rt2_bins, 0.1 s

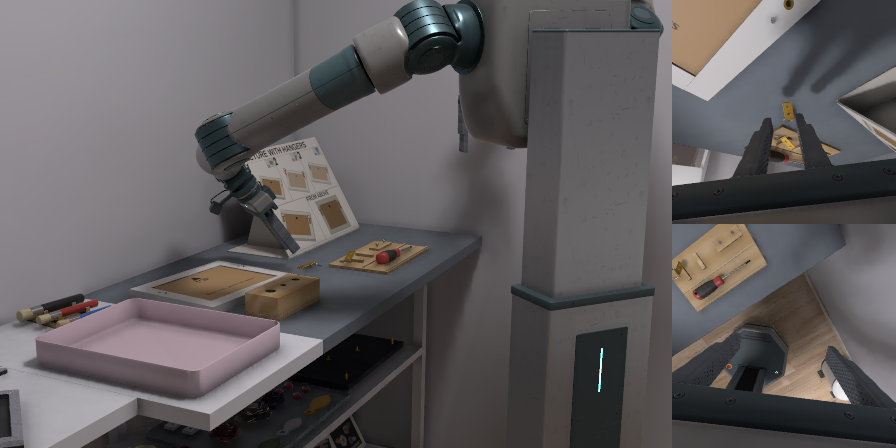R 489 -180 296, 0 0 -100, 0 -100 0, 128. L 594 309 64, 0 -60 -80, 100 1 -1, 34. Base. Camera -1403 1070 580, 89 -40 -21, -40 -91 0

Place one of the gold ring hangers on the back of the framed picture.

0 128 128 128 128 128 128 0 129 125 125 111 127 129 187 128 128 128
